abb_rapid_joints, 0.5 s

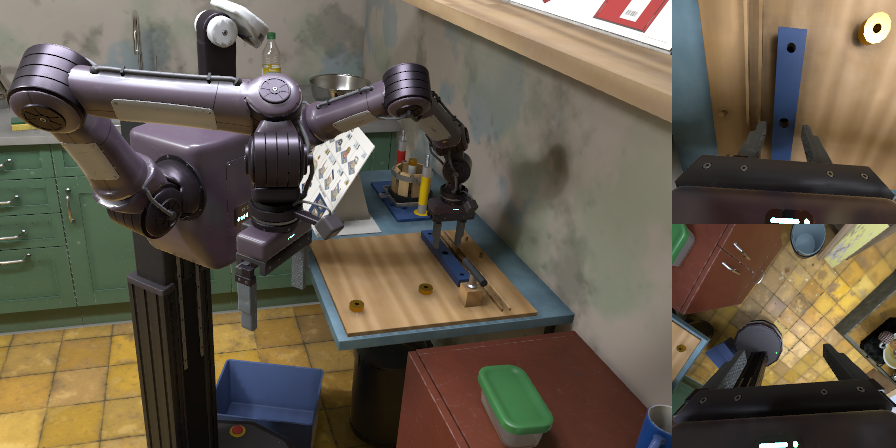R joints -5 143 24 108 -81 54 128, 406 -312 344, 0 0 -100, 0 -100 0, 110. L joints 121 1 123 106 50 21 -61, 390 487 66, 0 0 -100, -72 -69 0, 49. Torso joints 725. Base. Camera 826 -917 842, -43 78 -46, 87 50 5
T_ROB_R: MoveAbsJ [-5.4,143.3,24.4,107.9,-80.7,54.0,127.6], vmax, fine, tool0;
T_ROB_R: g_MoveTo 110.0;
T_ROB_L: MoveAbsJ [120.8,0.9,123.2,105.6,50.2,21.0,-61.3], vmax, fine, tool0;
T_ROB_L: g_MoveTo 49.4;
Set_torso [724.7];
Set_base [0.0,0.0,0.0];

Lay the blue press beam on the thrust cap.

T_ROB_R: MoveAbsJ [-5.3,143.2,24.4,108.0,-80.8,54.0,127.6], vmax, fine, tool0;
T_ROB_L: MoveAbsJ [115.5,3.0,126.1,103.4,48.5,16.6,-60.7], vmax, fine, tool0;
